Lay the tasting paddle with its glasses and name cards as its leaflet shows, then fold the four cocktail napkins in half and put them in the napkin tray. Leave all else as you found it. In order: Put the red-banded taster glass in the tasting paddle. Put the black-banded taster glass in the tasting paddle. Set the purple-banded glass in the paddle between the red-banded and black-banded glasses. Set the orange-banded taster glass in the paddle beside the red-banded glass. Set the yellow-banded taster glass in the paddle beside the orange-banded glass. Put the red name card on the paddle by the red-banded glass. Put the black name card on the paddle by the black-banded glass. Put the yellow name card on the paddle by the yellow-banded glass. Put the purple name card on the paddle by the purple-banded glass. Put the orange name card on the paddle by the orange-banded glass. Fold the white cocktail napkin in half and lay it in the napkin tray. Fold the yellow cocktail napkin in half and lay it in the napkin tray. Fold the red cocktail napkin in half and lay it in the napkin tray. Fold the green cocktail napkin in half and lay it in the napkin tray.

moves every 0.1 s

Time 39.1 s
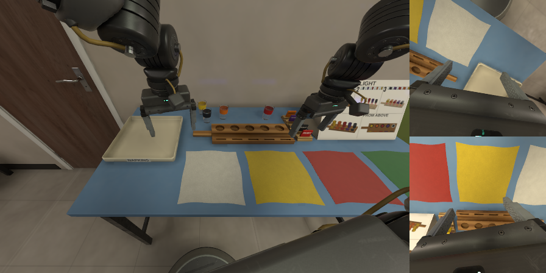C544 R588579337500600500403500474110e624492288 L477570328500600500403500474110e442477272 E485544

hold
E490498
E465493
E431486
E400480
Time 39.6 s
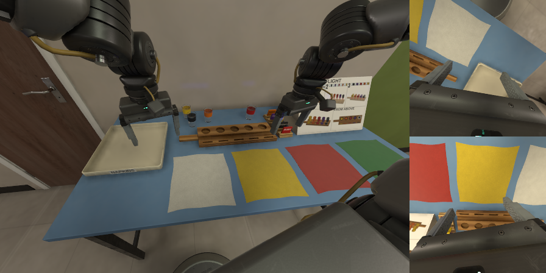C542 R575579347500600500407500463110e616492301 L466570324500600500407500463110e437478265 E479542

E384476
E386476
E407481
E442488
hold
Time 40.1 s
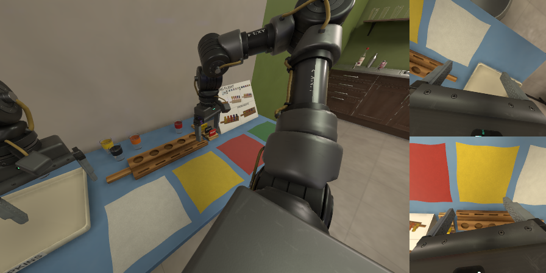C536 R502582367500600500440500420110e561495350 L421573290500600500440500420110e428480225 E447536

hold
hold
hold
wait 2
L498500497500496500500
L496501494500492500500
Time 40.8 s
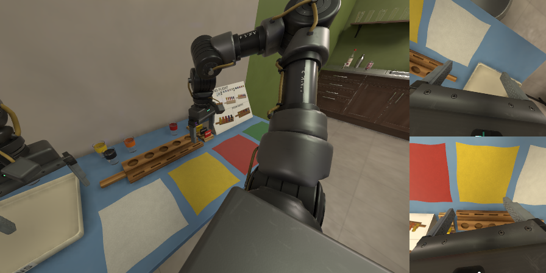C535 R499582367500600500442500419110e558495351 L419573288500600500444500417110e428480223 E446535

L494501490500488500500
L492501488500485500500
L492501487500483500500
L492502487500483500500e485501490
L492502487500483500500e481504489
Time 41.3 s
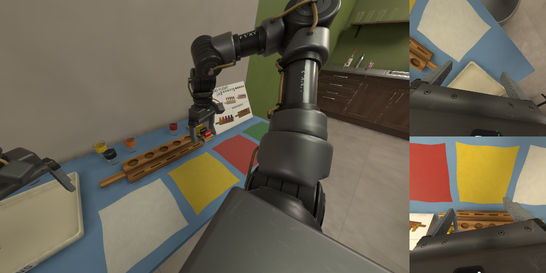C535 R499582367500600500442500419110e558495351 L416574282500600500467500405110e422480218 E446535

L491502487500483500500
L491502487500483500500
L492501487500483500500
L492501487500483500500
L492501488500483500500
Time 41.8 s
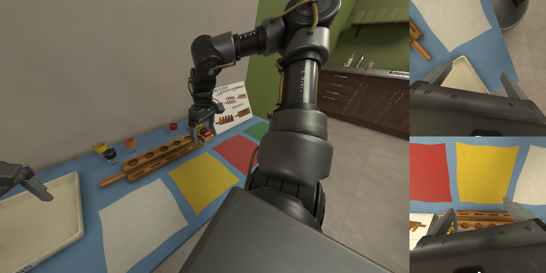C535 R499582367500600500442500419110e558495351 L411575276500600500498500400110e415481212 E446535

L492502488500483500500
L492502487500483500500e487503490
L492502487499483500500e483506489
L491501487500483500500e484506489
L491501487500484500500
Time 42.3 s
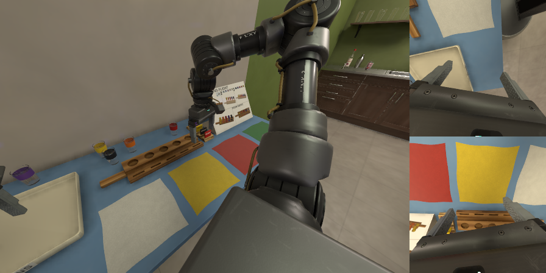C535 R499582367500600500442500419110e558495351 L407576269500600500529500404110e408483206 E446535

L492502487500484500500
L493502487500483500500
L493501488500483500500
L492501487500483500500
L491501487500483500500
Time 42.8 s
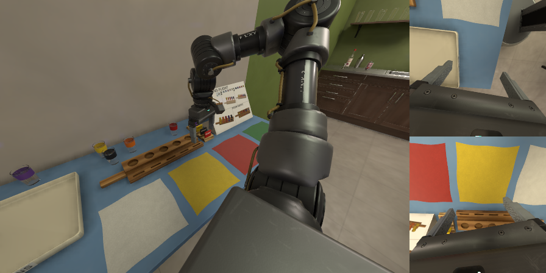C535 R499582367500600500442500419110e558495351 L403576263500600500556500417110e403484200 E446535

L491502487500483500500
L492502487499483500500
L493501489499485500500
L494501490500487500500
L495501492500490500500
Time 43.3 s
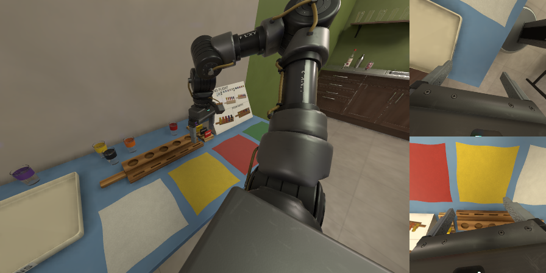C535 R499582367500600500442500419110e558495351 L399577257500600500576500435110e400486195 E446535

L496501494500493500500
L498500497500496500500
hold
hold
hold
hold
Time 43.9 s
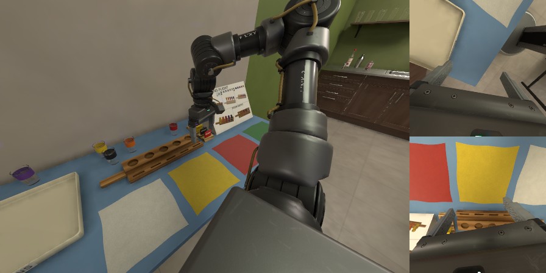C535 R499582367500600500442500419110e558495351 L398577255500600500581500442110e399486193 E446535

R501499501
R503498502500499501500
R505497504500498503500
R506497505501498503500
R507497506501497504500
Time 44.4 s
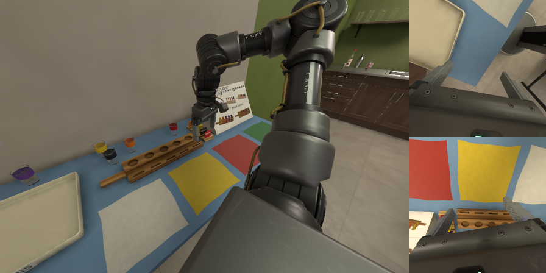C535 R501581368497600500444499417110e562496351 L398577255500600500581500442110e399486193 E446535

R508497507501497504500e518504496
R510497508501496505500e520506495
R511496508501495506500e522508496
R511497508502494506500
R511498509502494507500
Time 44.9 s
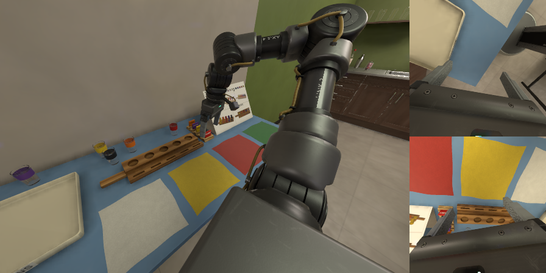C535 R506580372487599502451495413110e573501349 L398578255500600500581500442110e399486193 E446535

R511500509502493507500
R510500508502491508500e526519497
R509502508502490508500e526520497
R508503507502489509500
R506505506503488509500
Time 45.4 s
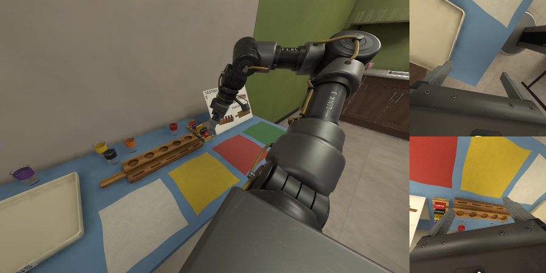C535 R511580377470595501469492405110e587512348 L398578255500600500581500442110e399486193 E446535

R503506505504487510500
R499508505504486510500e519533503
R495508504505484510500e515536506
R491509503506483510500e511537508
R487508502507482510500e507536509
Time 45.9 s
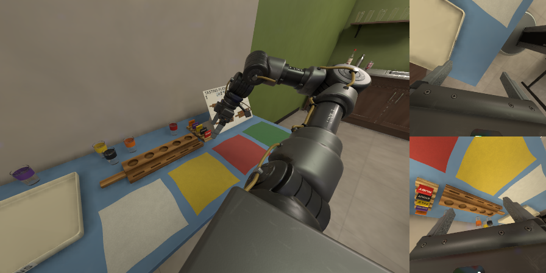C535 R509585379453588499498497400110e596529350 L398577255500600500581500442110e399486193 E446535

R483508501508480510500e502536511
R478507499509479510500e497535513
R474504498510478510500e493534515
R471502497512477510500e488531516
R467499496514476510500e484526517
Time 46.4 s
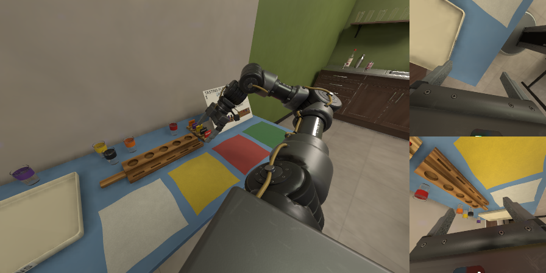C535 R498587379440580493532516407110e593547357 L398577255500600500581500442110e399486193 E446535

R465496494515476509500e480520518
R464493493516476509500e476516518
R463490492517475509500e474513517
R463487491519475508500e471507517 Le500500500
R463484491520475507500e470500516
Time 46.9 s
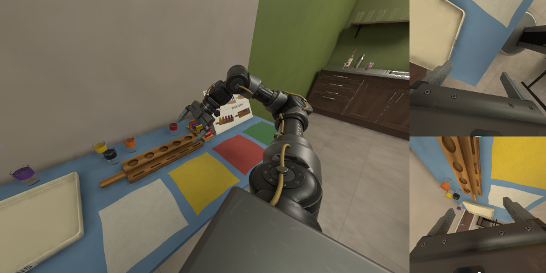C535 R478583374433573487565549442110e581555366 L398577255500600500581500442110e399486193 E446535

R463480490523475507500e468495515
R465478489523475506500e469490514
R468477489523477505500e472484511
R471475490524478505500e471480508
R474474490524479504500e474477506
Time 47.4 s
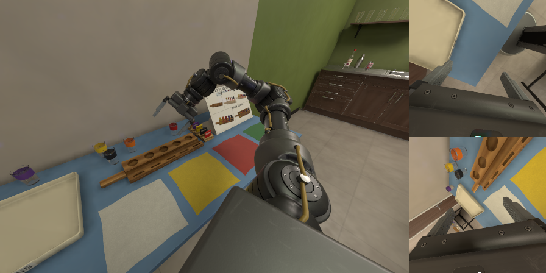C535 R461571369431572488572569499110e565548373 L398577255500600500581500442110e399486193 E446535

R477473491524480503500e476475504
R480473492524481502500e478471501
R482473493525482501500e481470499
R485472494524484501500e484468496
R488473495523486500500e487468494
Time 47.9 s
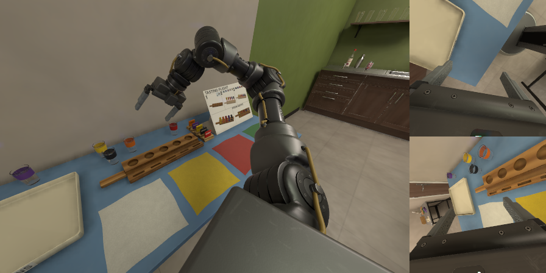C535 R451557366432573497562560551110e554534373 L398577255500600500581500442110e399486193 E446535

R491473496523487500500e489470493
R493475497522488499500e491471492
R494475498520489499500e493471490
R496476498519490499500e495473489
R498478499518492498500e497476489
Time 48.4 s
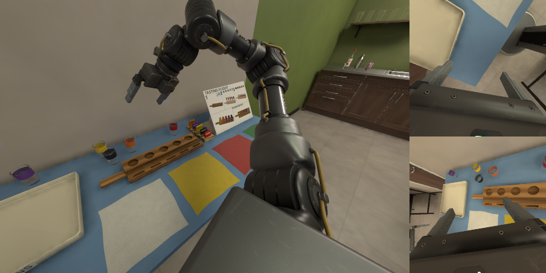C535 R448544364433573511550534580110e550518369 L398577255500600500581500442110e399486193 E446535

R499479500516493498500e498477489
R500481500514494498500e499479489
R501483500512495499500e500483490
R501486501511497499500e501485491
R501488501509497499500e500487492
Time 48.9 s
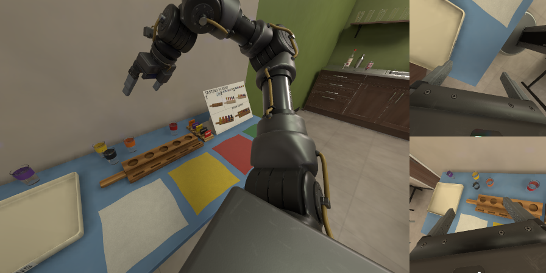C535 R448535365433571522543512590110e549508363 L398577255500600500581500442110e399486193 E446535

R501490500507498499500
R501493500505498499500
R501497500503499499500
hold
R500499500
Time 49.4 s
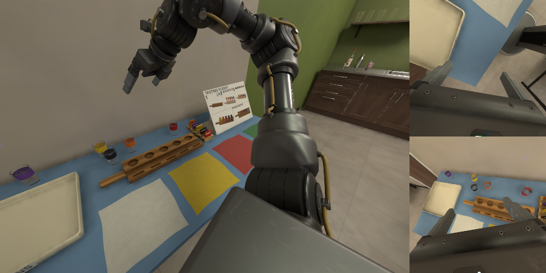C535 R449533365434571525541506591110e549506362 L398577255500600500581500442110e399486193 E446535

hold
hold
hold
B500500498
B500500492
B500500482
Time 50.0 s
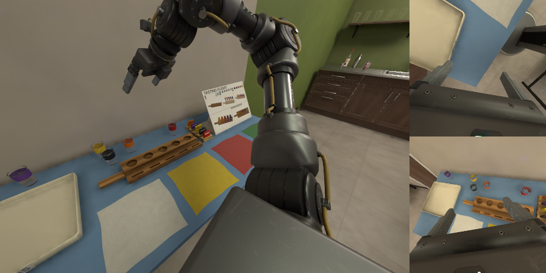C535 R449533365434571525541506591110e548506362 L398577255500600500581500442110e399486193 E446535

B500500470
R502500501 B500500459
L501500502 B500500449
R502500501 B500500441
B500500433
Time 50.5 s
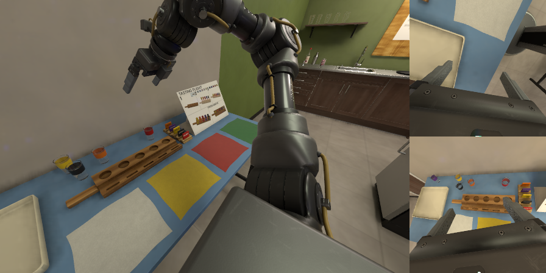C535 R449533365434571525541506591110e546506362 L398578255500600500581500442110e400486191 E446535

R502500500 L501499500 B500500428
B500500425
B500500422
B500500419
L500500500 B500500419
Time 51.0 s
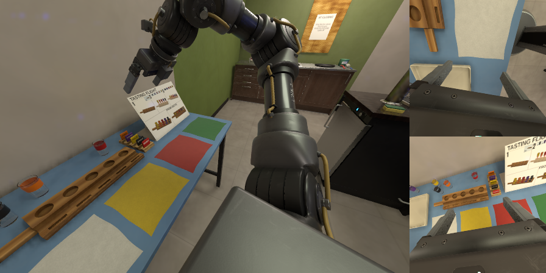C535 R449533365434571525541506591110e545506363 L398577255500600500581500442110e400486190 E446535

B500500421
B500500427
B500500431
B500500437
B500500445
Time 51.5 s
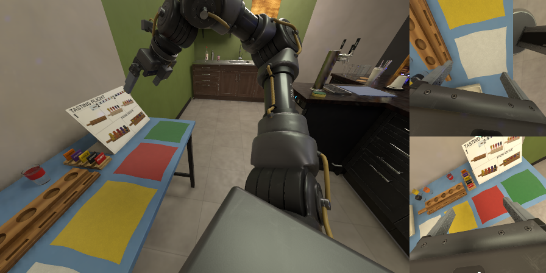C535 R449533365434571525541506591110e547506362 L398577256500600500581500442110e399486191 E446535

L500500499 B500500455
R499500499 B500500465
R498500499 L499500498 B500500475
B500500485
R498499499 L499500498 B503500495
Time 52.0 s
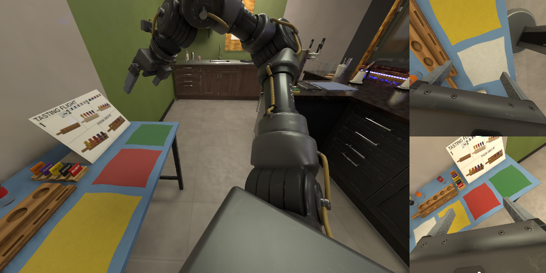C535 R449533365434571525541506591110e549506362 L398577255500600500581500442110e399486193 E446535

B511500500
B524500502
B538500501
R495503503 B549500501
B557500501
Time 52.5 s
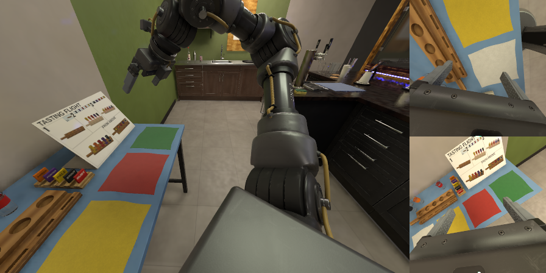C535 R449533365434571525541506591110e551506360 L398577255500600500581500442110e401486191 E446535

B561500501
B563500500
B561500500
B555500500
B546500500
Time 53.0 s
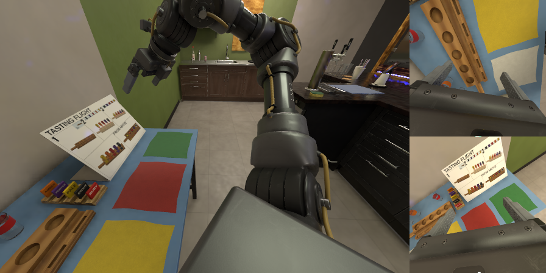C535 R449533365434571525541506591110e552505359 L398578255501600500581499442110e402486191 E446535

B534500500
B520500500
B508500502
B501500509
B499500522
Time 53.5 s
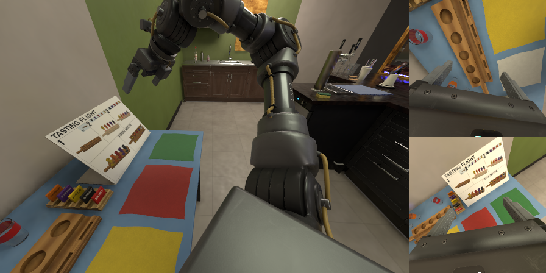C535 R449533365434571525541506591110e549506361 L398577255500600500581500442110e399486193 E446535

R499500499 B500500536
L497501499 B500500549
R496501499 B500500559
B500500568
R500498498 B500500572
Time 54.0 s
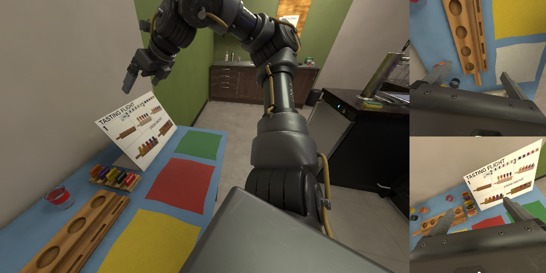C535 R448533365434571525541506591110e553506360 L398577255500600500581500442110e398486196 E446535

B499500576
L500500499 B500500575
B500500572
B500500567
B500500560
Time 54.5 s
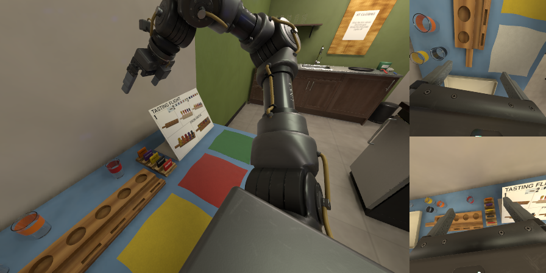C535 R448533365434571525541506591110e552505361 L398577255500600500581500442110e398486195 E446535

B500500550
L501500501 B500500539
B500500525
R502500501 L501500502
R503500502
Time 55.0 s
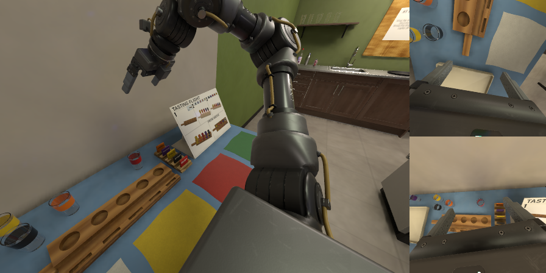C535 R448533365434571525541506591110e549505362 L398578255500600500581500442110e399486193 E446535

R503500501
hold
hold
hold
E506501
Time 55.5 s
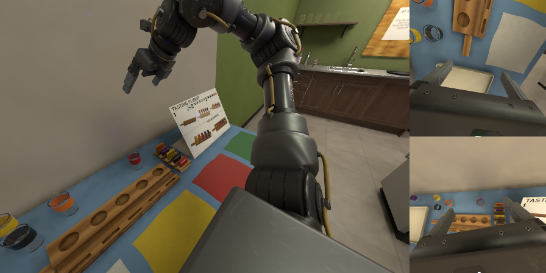C535 R449533365434571525541506591110e549506362 L398578255500600500581500442110e399486193 E446535

E527504
E559508
E593513
E620517
E634519
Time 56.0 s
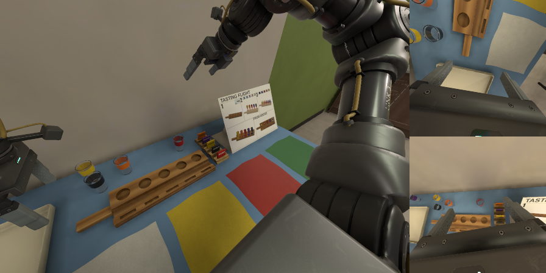C539 R507531375449571549573506568110e598504332 L417576294500600500552500414110e394485237 E469539

E635519
E619516
E590512
E554507
hold
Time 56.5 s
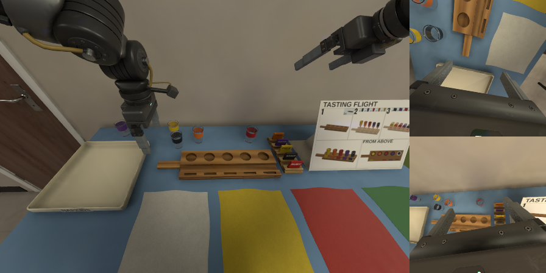C543 R580530353480571568597506522110e637503270 L462575328500600500502500400110e412483290 E499543

hold
hold
hold
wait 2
R498505502499501500500 L494501504501496500500
R497512504498501499496e496497503 L488503509502492499500
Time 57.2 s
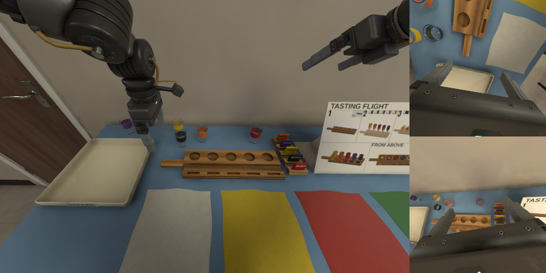C543 R582530352482571568598506519110e638503268 L463575329500600500502500400110e413483292 E500543

R494519507497502499500 L481505515502488499500
R492522508496502499494 L476506518503486499500
R492525509495502499500 L474506519503484499500e479512504
R493525509496502499500e490496513 L475506519504484498500e477515506
R493524509496503499500 L475505520504483499500e478516506
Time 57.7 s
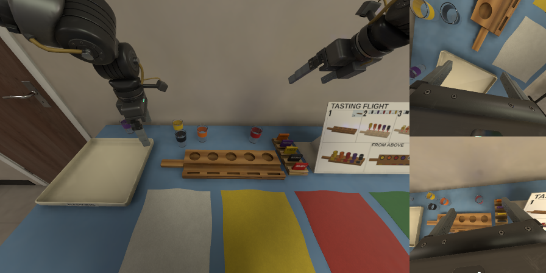C543 R579542356486576563599506516104e634502274 L451577338502600506527505404110e403489294 E500543

R493523508496503498495 L475505519504484499500e479519507
R493525508495503499500 L474506519504484499500e481517505
R492525509495502499497 L474506519503484499500
R493524509496502499500 L475506519503484499500
R493524509496503499500 L475505519504483499500
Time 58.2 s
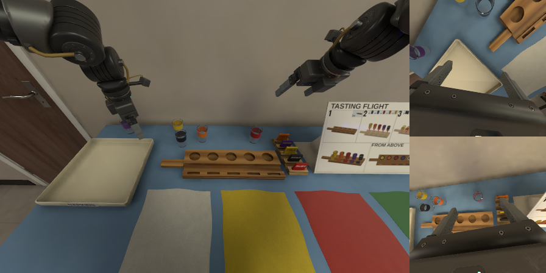C543 R575555360490581557599504511096e629502282 L438581348502599512554509416110e394496296 E500543

R493524509496503499500 L475505519504484499500
R492525509496502498495 L474506519504484499500
R492524509496502498500 L474506520504484499500
R493524508496503499500 L474506520504483499497e487516504
R493524508496503499500 L476508520504484498500e487518505
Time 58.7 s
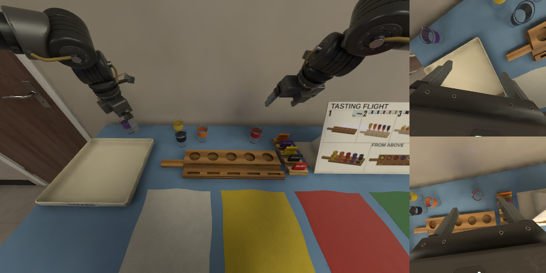C543 R571566365495585552600502506091e622505292 L426583357499598518574513434110e389502297 E500543

R493525509495503499496 L477511521504484497493
R492524509495502499500e484505517 L479513523505485497500
R493524508496502499497e485505516 L480514524505485497496
R494524508496502499500 L480515524505485496500
R495525508496503499500 L481515524506484496495e491520506
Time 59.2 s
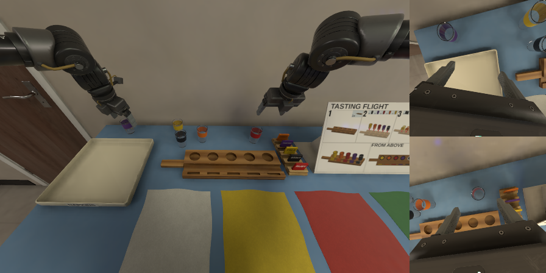C543 R567580370499590544600501501084e614508301 L414590370499597526591512461099e384511300 E500543

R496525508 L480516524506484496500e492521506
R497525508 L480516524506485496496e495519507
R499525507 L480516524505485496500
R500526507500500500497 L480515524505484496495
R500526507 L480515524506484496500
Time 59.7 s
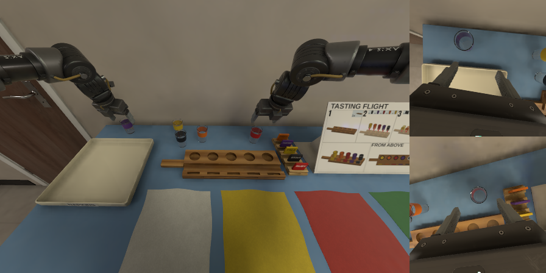C543 R566592373500591542600500499084e611515307 L404598382498594533599507487085e382521304 E500543

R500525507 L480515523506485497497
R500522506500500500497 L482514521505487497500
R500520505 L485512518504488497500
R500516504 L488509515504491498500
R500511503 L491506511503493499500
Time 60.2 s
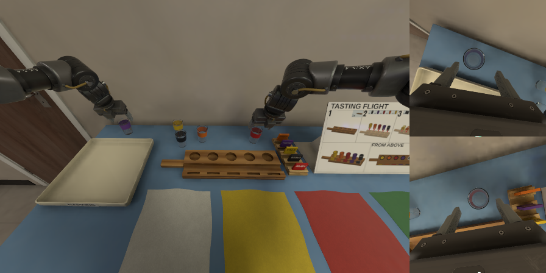C543 R566605377501591542600500499080e610522311 L394606393494591540599501513082e382528307 E500543

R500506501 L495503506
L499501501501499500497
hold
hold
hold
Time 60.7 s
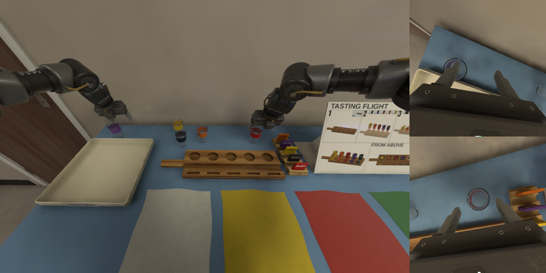C543 R566607377501591542600500499080e610523312 L393607395493590542599500516079e382530308 E500543

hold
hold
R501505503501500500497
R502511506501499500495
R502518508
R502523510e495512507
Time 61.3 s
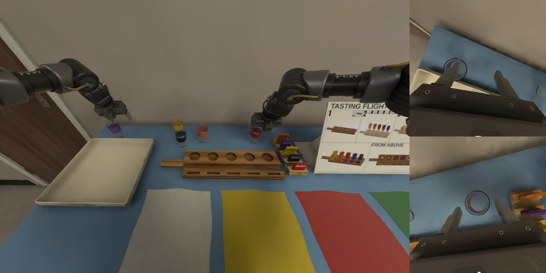C543 R567612380500591542600500500075e610526313 L393607395493590542599500516079e382529308 E500543

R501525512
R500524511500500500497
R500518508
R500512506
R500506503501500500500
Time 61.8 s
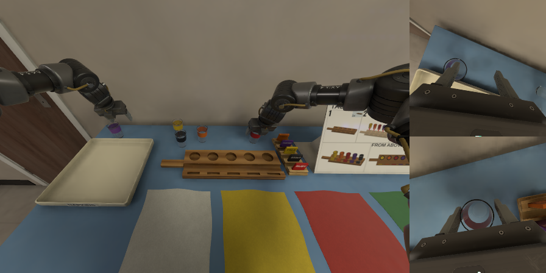C543 R567622384500591542600500500072e607533317 L393607395493590542599500516079e382530308 E500543

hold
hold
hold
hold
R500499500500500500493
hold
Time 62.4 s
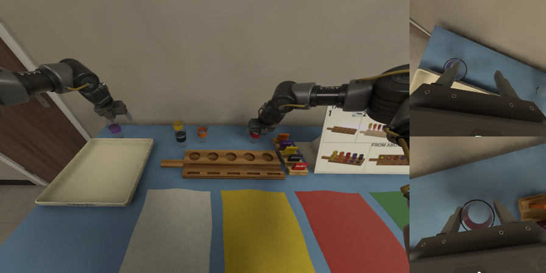C543 R567622385500590543600500500065e607533317 L393607395493590542599500516079e382530308 E500543

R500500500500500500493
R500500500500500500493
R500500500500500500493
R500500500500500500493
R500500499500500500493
